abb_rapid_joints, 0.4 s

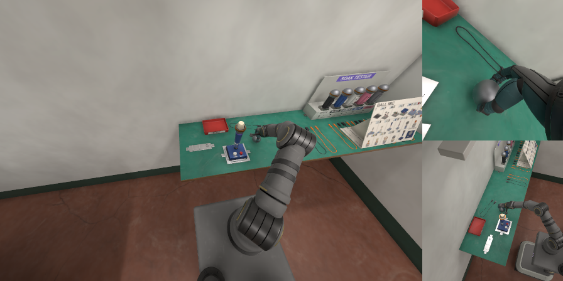R joints 45 60 19 80 -39 7 17, 564 -275 824, 0 0 -100, 93 -36 0, 53, tips 13 6 105, 20 72 105, 5 71 105. Torso joints 591. Base. Camera 15 144 1558, 62 -12 -78, -18 -98 0
MoveAbsJ [45.5,60.3,19.4,79.8,-39.1,7.4,17.3], vmax, fine, tool0;
g_MoveTo 52.9;
Set_thumb [13.1,5.9,104.6];
Set_index [19.6,71.7,105.4];
Set_middle [5.1,71.2,105.3];
Set_torso [591.2];
Set_base [0.0,0.0,0.0];

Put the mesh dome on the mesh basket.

MoveAbsJ [51.0,50.4,27.3,84.4,-38.4,15.2,15.6], vmax, fine, tool0;
g_MoveTo 37.9;
Set_thumb [13.2,12.8,104.6];
Set_index [19.2,68.8,105.4];
Set_middle [5.1,68.0,104.4];
Set_base [0.0,-0.1,0.0];
